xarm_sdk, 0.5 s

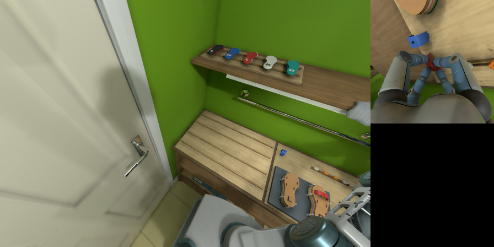R 611 -486 798, -1 -38 -92, 93 34 -15, 35, tips 0 -27 158, 18 0 156, 0 27 158, -17 0 156. Base. Camera 4 205 1495, 53 35 -77, 55 -83 0
arm.set_servo_cartesian([611.2, -486.5, 798.0, -171.0, 20.6, 113.5])
arm.set_gripper_position(187)
arm.move_thumb(0.0, -27.1, 157.6)
arm.move_index(17.5, 0.0, 155.7)
arm.move_middle(0.0, 27.3, 158.1)
arm.move_ring(-17.2, 0.0, 155.8)
base.move(0.0, 0.0, 0.0)

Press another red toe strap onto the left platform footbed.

arm.set_servo_cartesian([588.6, -437.5, 830.8, -171.3, 18.8, 123.3])
arm.set_gripper_position(0)
arm.move_thumb(0.0, -14.9, 153.5)
arm.move_index(8.7, 0.0, 151.3)
arm.move_middle(0.0, 8.1, 150.1)
arm.move_ring(-8.7, 0.0, 151.3)
